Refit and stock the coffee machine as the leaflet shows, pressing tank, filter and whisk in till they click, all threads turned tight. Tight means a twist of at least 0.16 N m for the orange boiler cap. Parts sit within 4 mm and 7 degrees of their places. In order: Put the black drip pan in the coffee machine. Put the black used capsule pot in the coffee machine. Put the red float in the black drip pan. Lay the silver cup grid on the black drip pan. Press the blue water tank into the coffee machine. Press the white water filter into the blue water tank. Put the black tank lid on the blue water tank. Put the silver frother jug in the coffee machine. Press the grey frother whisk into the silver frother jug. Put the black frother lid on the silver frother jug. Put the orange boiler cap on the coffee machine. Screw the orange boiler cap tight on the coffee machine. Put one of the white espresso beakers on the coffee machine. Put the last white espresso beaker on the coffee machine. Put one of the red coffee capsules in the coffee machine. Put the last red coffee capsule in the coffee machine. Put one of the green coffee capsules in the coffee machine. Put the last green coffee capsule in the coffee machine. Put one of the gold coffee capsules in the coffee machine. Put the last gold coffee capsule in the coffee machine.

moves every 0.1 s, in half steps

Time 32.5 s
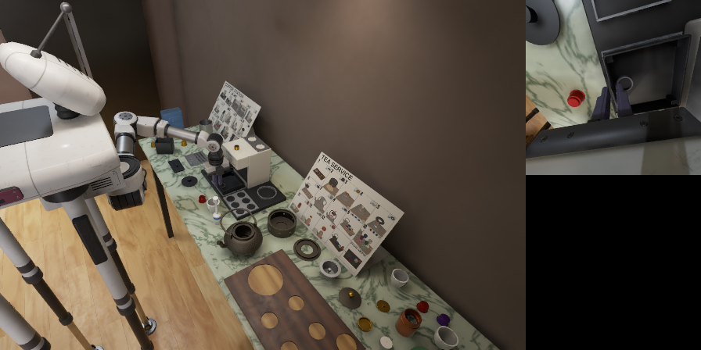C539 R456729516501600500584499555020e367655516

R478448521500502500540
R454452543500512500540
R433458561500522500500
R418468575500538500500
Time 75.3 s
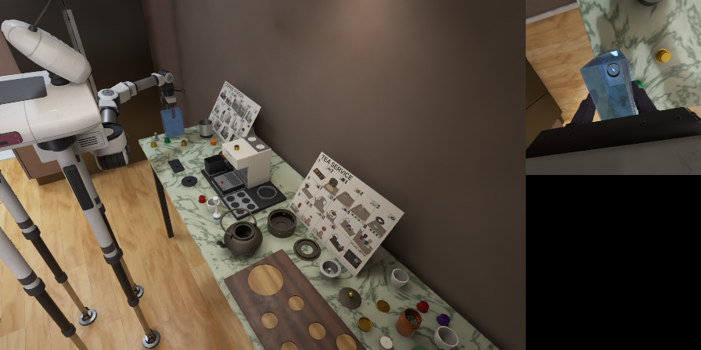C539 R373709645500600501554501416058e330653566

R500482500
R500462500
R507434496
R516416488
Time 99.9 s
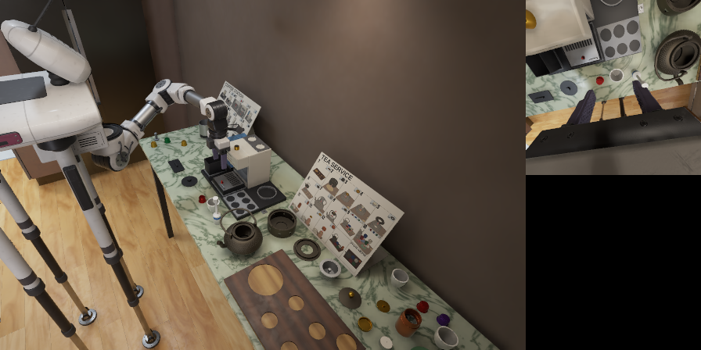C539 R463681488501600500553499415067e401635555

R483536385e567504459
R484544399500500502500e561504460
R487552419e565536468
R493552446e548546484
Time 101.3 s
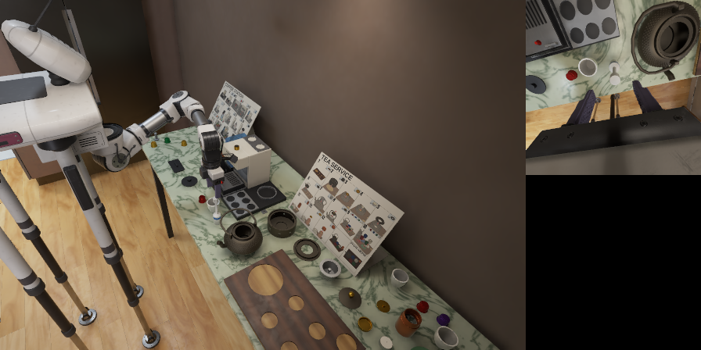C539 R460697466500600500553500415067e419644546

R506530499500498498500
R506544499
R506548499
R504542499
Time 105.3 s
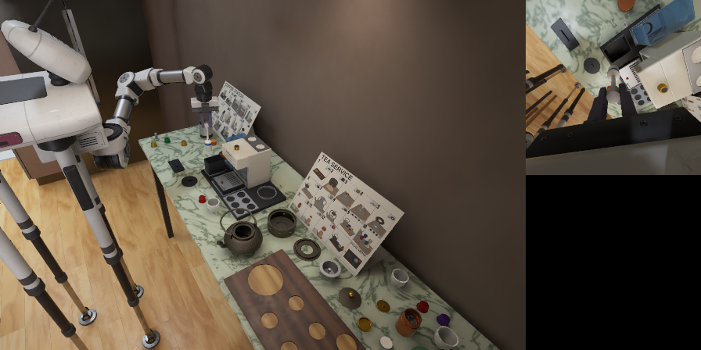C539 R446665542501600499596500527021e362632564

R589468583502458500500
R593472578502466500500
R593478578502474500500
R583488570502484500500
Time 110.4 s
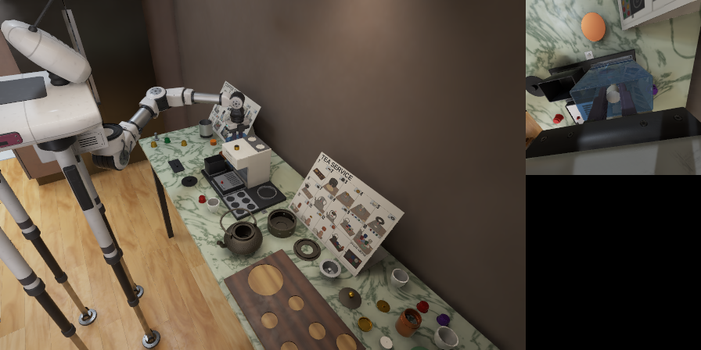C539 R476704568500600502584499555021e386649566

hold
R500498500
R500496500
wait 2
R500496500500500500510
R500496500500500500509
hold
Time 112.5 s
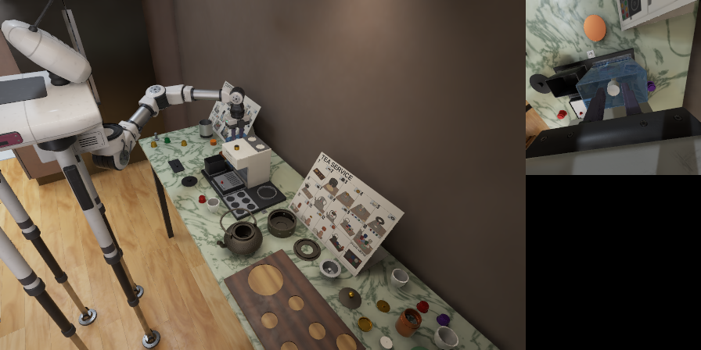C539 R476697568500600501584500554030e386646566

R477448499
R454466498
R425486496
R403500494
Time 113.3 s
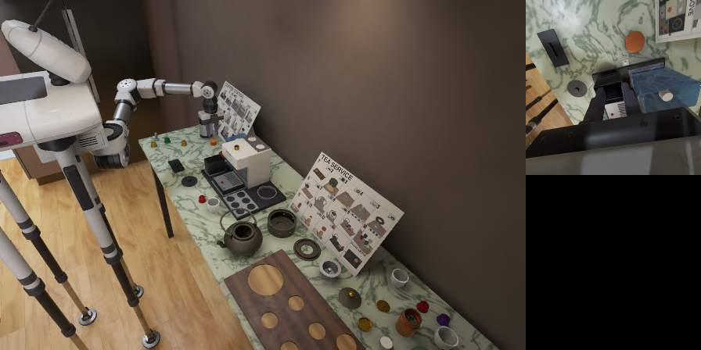C539 R442693566500600501585499553030e352642568

R379532491
R379536491
R384544492498500500500e383534470
R390552491
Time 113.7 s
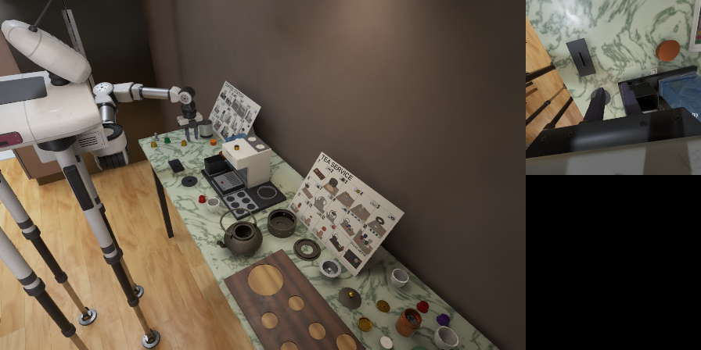C539 R417701565501600501585499553030e327646563

R398562491498502500500
R410572493
R431580494
R452580494
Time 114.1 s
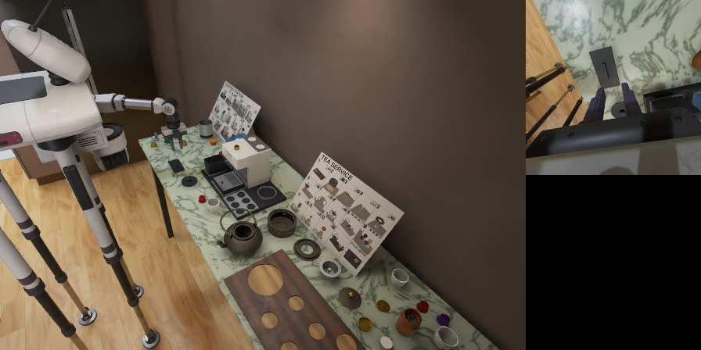C539 R398716563501600500585499552030e308655555

R472566496
R487548499500500500500
R496530499
R498516500
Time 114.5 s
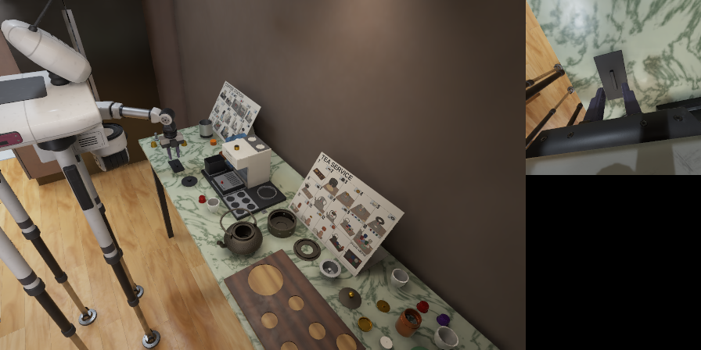C539 R394727563501600500585499552030e305661553

R500506500
hold
R500502500
hold
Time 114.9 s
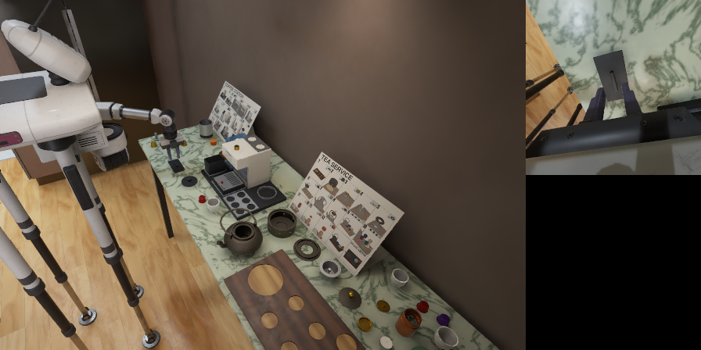C539 R394728563501600500585499552030e305661553

hold
hold
R502518502500498500493
R502534502e503524505
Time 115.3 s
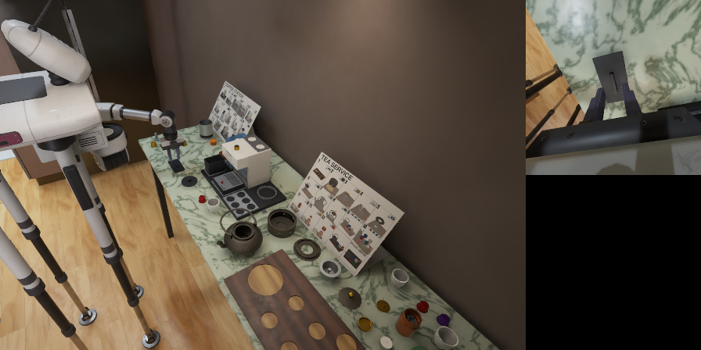C539 R394731563501600500585499553029e305662553

R502542502500498502500
R500540500
R500528500
R500516500
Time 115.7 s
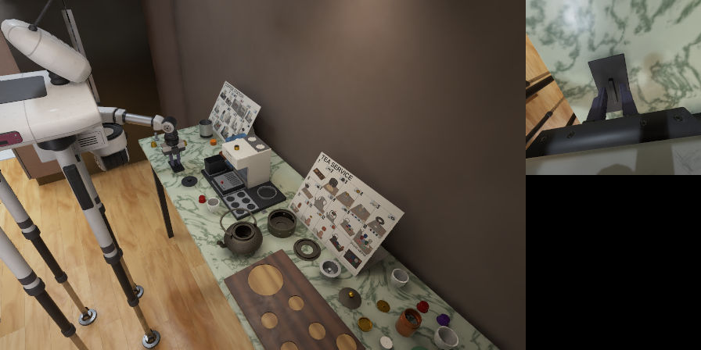C539 R395738563500600500585500553023e306666554

hold
R502502500
hold
R500500500
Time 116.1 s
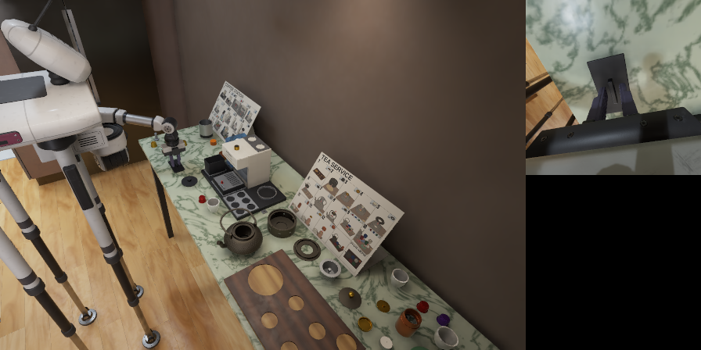C539 R395738563500600500585500553023e306666555

R500500500502500500477
hold
R500500500500500500500
hold
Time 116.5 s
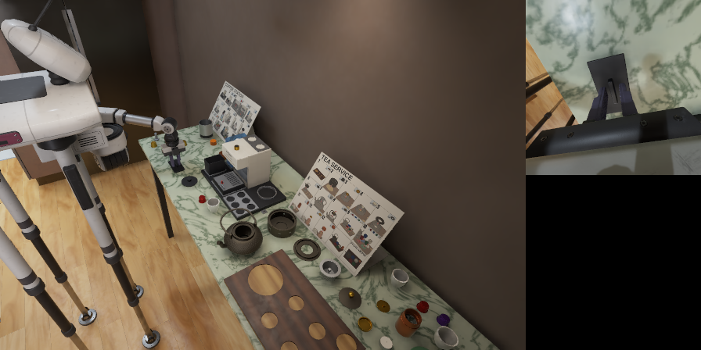C539 R395738563500600501585500553015e306666555

hold
hold
hold
hold
R501484504
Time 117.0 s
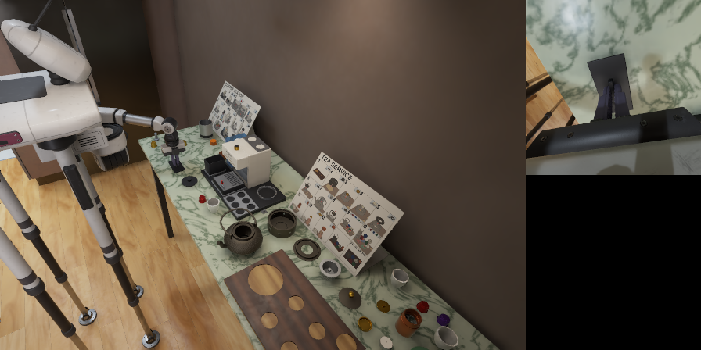C539 R395738563500600501585500553007e306666555

R502464508498502500500
R511438506
R526420505
R544410505
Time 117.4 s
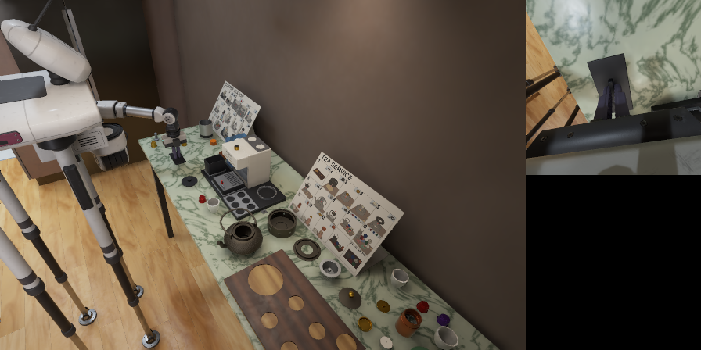C539 R398724564500600500585500553007e308660556

R562408505
R579414506
R589422505
R597430506500502500500
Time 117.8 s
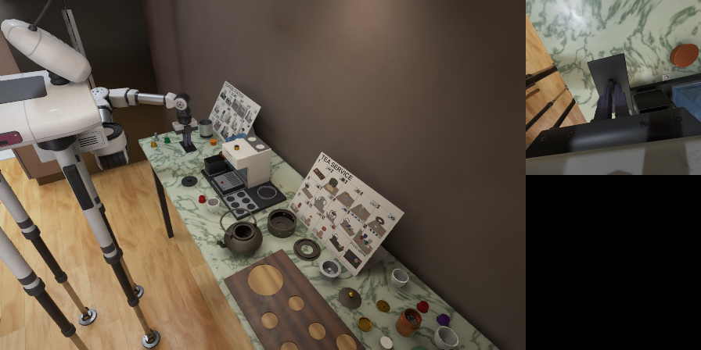C539 R416706565500600500585500552007e323650563

R602436507500508500500e603472531
R597444506500524500500e598484526
R589454505502544498500
R579462506502560498500
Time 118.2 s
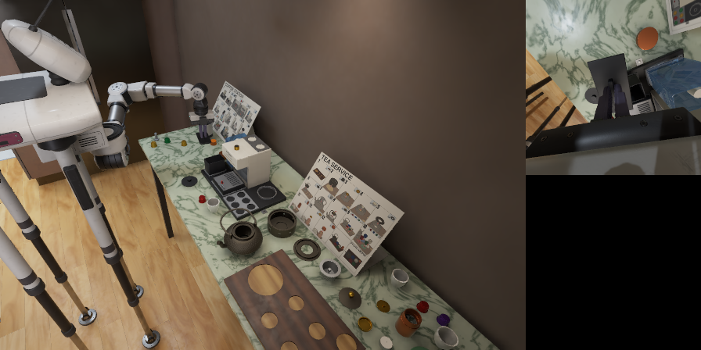C539 R436694566500600500595500531007e344646568

R568470504502566498500
R560474503500568500500
R556478504500568500500
R554478503500568498500
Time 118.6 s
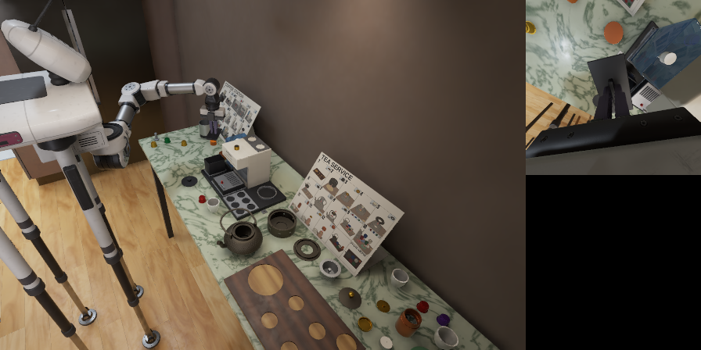C539 R449689567500600500598500481007e359646570

R554480503502568498500
R556482504502568500500
R560484503500568500500
R564486503500564500500
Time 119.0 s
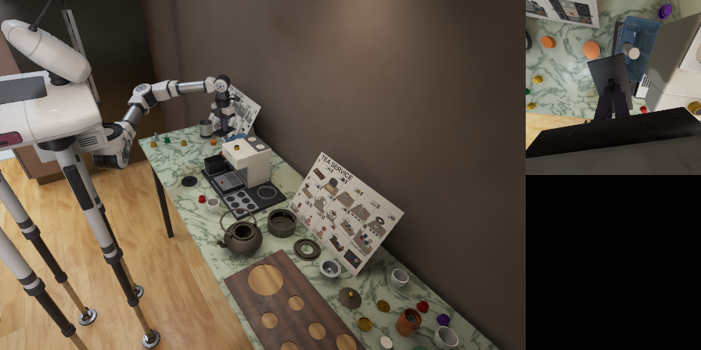C539 R461685568499600500577500437007e372647569

R566490504500560498500
R564502505502548498500
R558514504502534500500
R541526501500518500500
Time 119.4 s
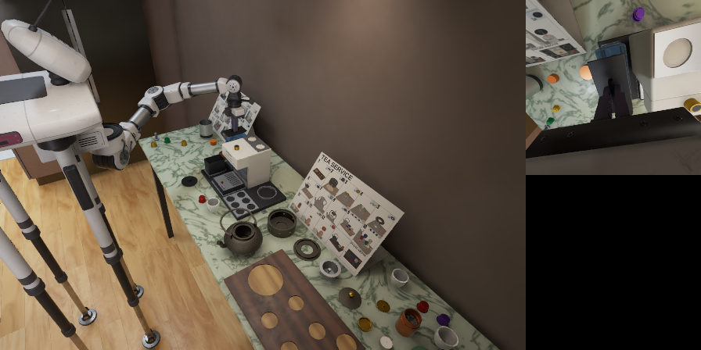C539 R474686568500600500554500416007e385648567

R523532501500508498500
R510526500
R502516500
R500506500
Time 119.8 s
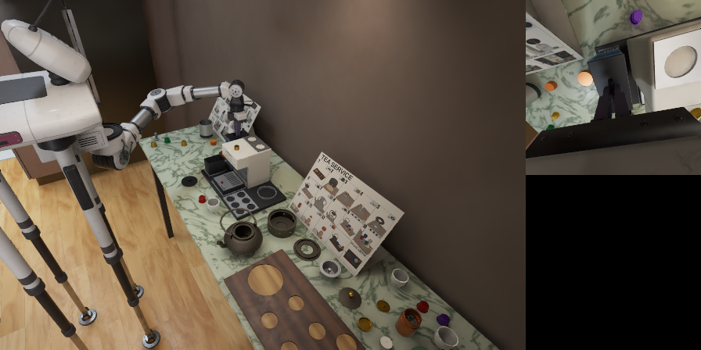C539 R476691568501600500552500415007e388651567

hold
R500500500
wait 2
R500502500
R502506500502498502500
R502508500
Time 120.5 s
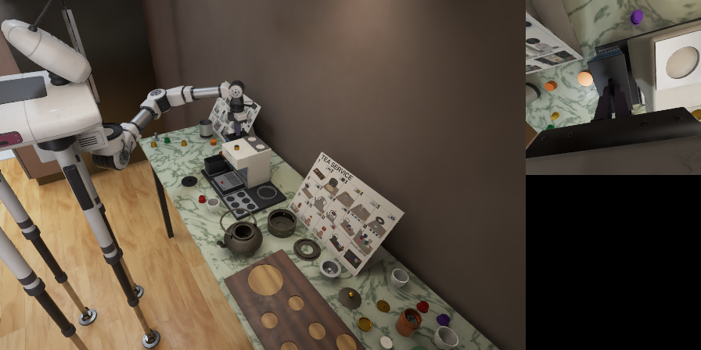C539 R476692568500600501553500415007e388651567

R500508500
R500508500
R500508500
R500508500
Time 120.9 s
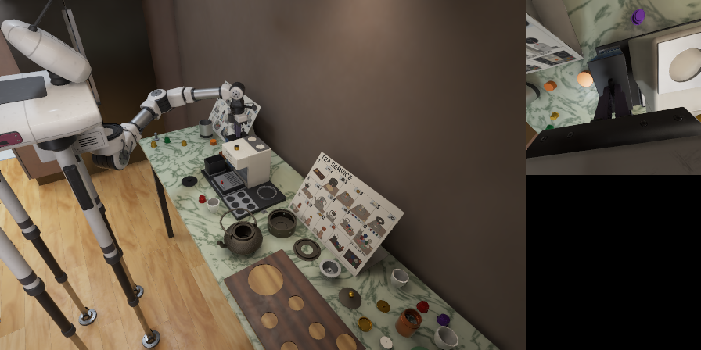C539 R476693568500600501553501415007e388652567

R500508500
R500508500
hold
hold
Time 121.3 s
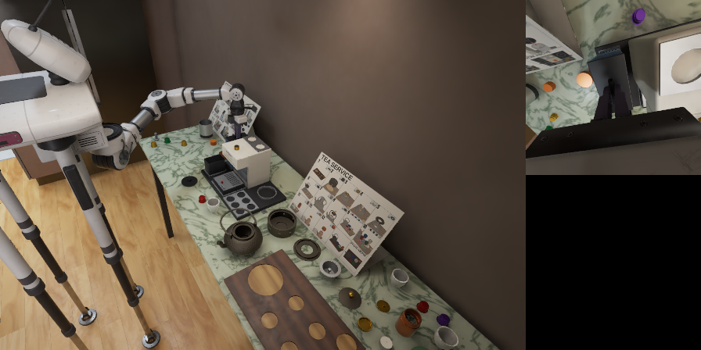C539 R476694568500600501553501415007e388652567

R500500500
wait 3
R500500500500500500510
R500502500500500500509
hold
hold
R500502500
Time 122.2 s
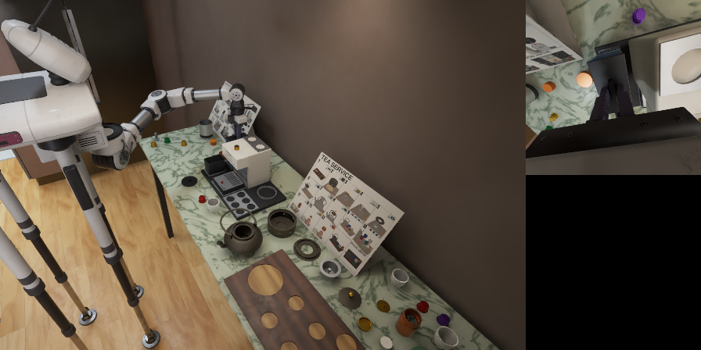C539 R476695568500600501553501415016e388652567

hold
hold
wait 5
R500484500500502500540
R498466502498502500540
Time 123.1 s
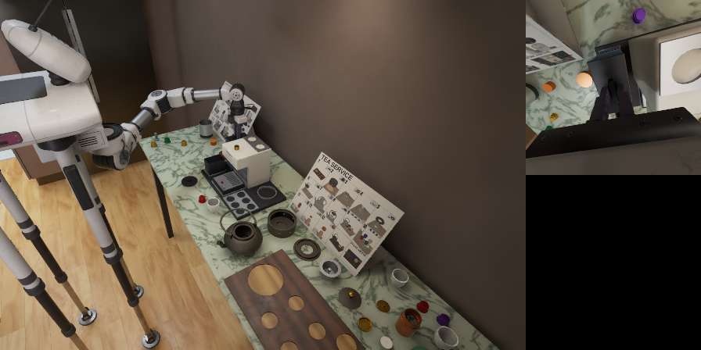C539 R476694568500600501553501415016e388652567

R490458512498502500540
R480464529500502500540
R462476553500500500540
R450490572500500500540
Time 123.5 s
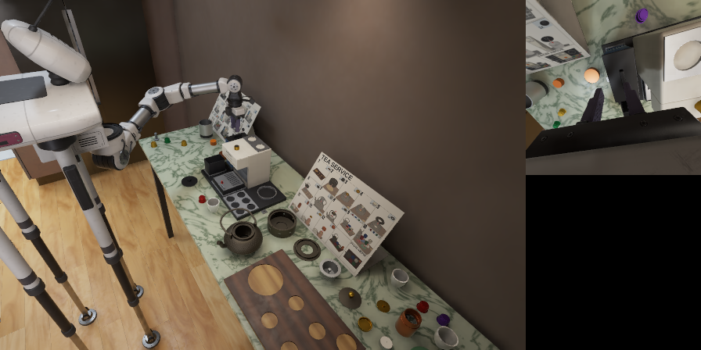C539 R472686574500600500552500414043e385649567

R437504587500500500540
R430514595500500500530
R427520600500498500500
R429522599
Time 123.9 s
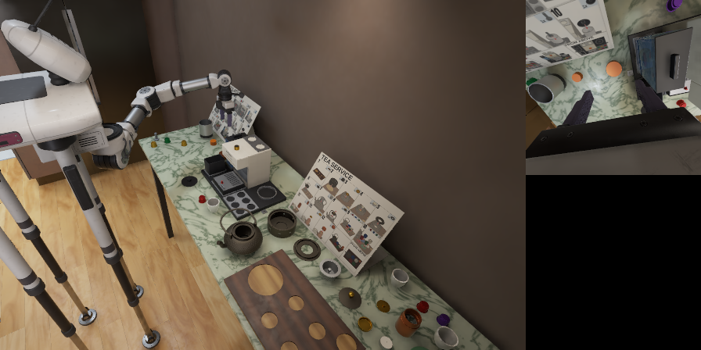C539 R458688594500600500552500415083e373650570

R429524599
R429526599
R429526599500498498500
R429526597
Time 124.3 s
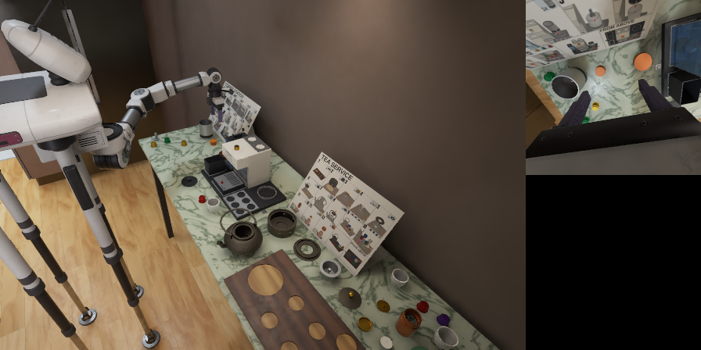C539 R443694615501600499553499415086e366653571

R429530597
R432534594
R440540584
R448544573
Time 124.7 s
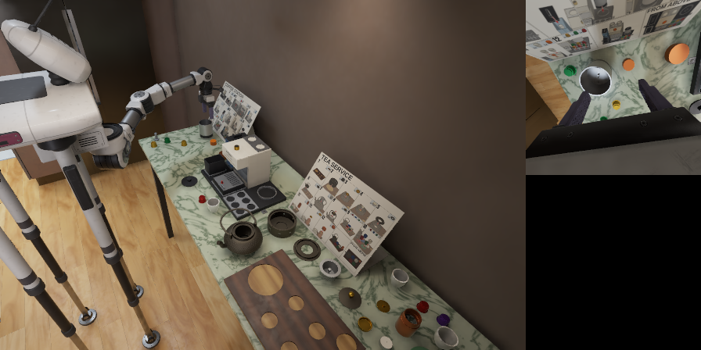C539 R430700633501600499553499415086e365657572

R465544548
R481538527
R494528511
R499516504
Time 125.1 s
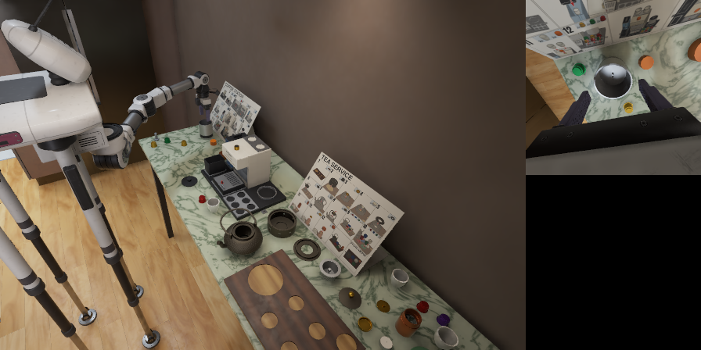C539 R423709642501600499553499415086e367661572

R502508500
hold
hold
hold
hold
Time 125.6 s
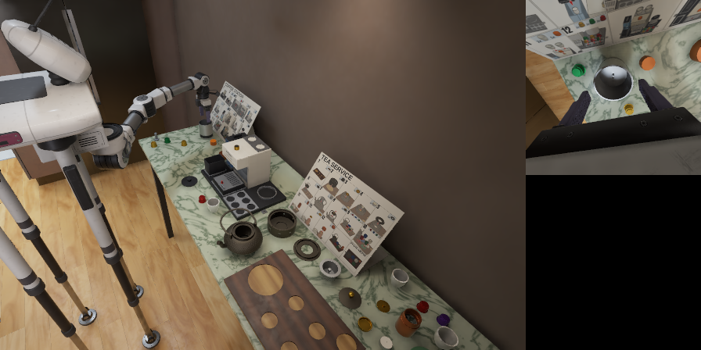C539 R423710642501600500553499415086e367661572

R500514500502498502510
R500528498
R498536498
R498538500502498500500
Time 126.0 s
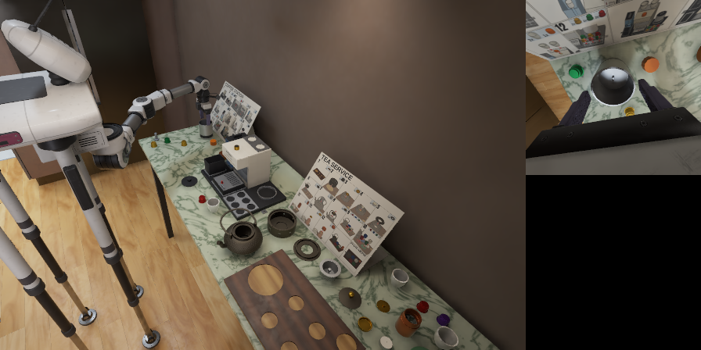C539 R423715642500600501554501416093e365664573

R500538500
R500536500
R500526500
R500516500
